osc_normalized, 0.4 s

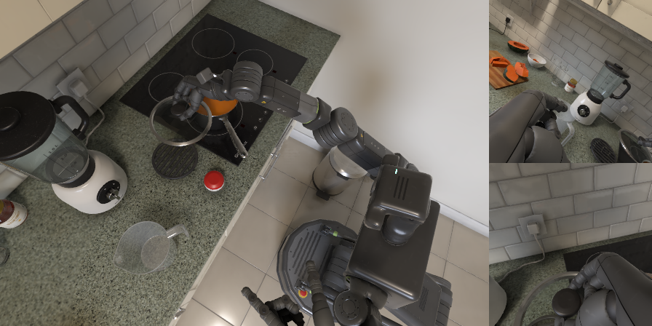R 788 26 196, 33 59 -74, 88 -48 0, 20, tips 14 23 124, 14 71 125, 6 45 63, -10 42 57, -22 42 51. L 375 282 321, 72 -58 -38, -64 -77 -4, 72, tips 15 12 123, 16 -105 124, 6 -44 75, -10 -40 66, -22 -39 60. Camera 452 322 775, 16 -39 -91, -87 -50 6

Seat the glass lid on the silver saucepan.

[-0.008, -0.493, -0.043, 0.009, -0.007, 0.024, 0.89, 0.000, 0.000, 0.000, 0.000, 0.000, 0.000, 0.000, 0.000, 0.000, -0.006, 0.010, -0.009, 0.000, 0.000, 0.000, 0.001, -0.003, 0.000, 0.000, 0.000, 0.000, -0.50, 0.000, 0.000, 0.000, 0.000, 0.000, 0.000, 0.000, 0.000, 0.000, 0.000, 0.000, 0.000, 0.000, 0.000, 0.000]
